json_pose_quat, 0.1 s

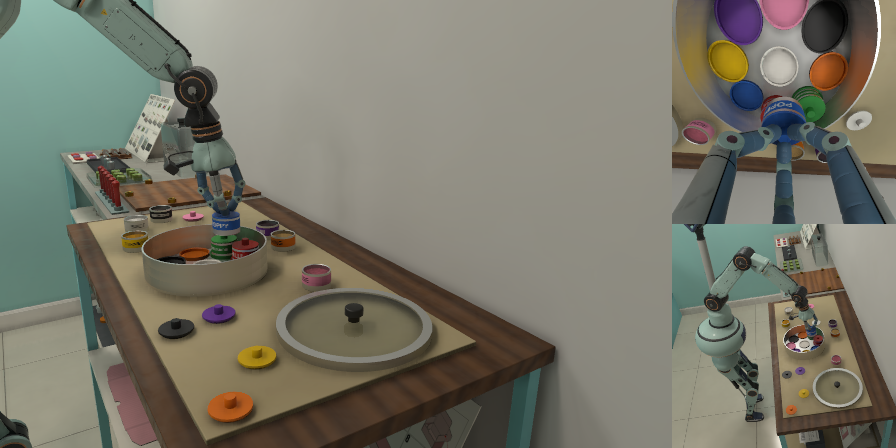R 537 -192 141, 18 1 -98, 42 91 9, 10, tips 0 -12 146, 11 7 146, -12 7 146. Base. Camera 162 -1221 444, 51 81 -30, 85 -53 1
{"arm": {"position": [0.537, -0.192, 0.141], "rotation": [0.086, 0.216, 0.972, 0.027], "gripper": 0.010, "thumb": [0.000, -0.012, 0.146], "index": [0.011, 0.007, 0.146], "middle": [-0.012, 0.007, 0.146]}, "base": [0.000, 0.000, 0.000]}

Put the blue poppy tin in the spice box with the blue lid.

{"arm": {"position": [0.543, -0.239, 0.142], "rotation": [0.086, 0.213, 0.973, 0.027], "gripper": 0.000, "thumb": [0.000, 0.000, 0.140], "index": [-0.006, -0.002, 0.136], "middle": [0.002, -0.002, 0.138]}}
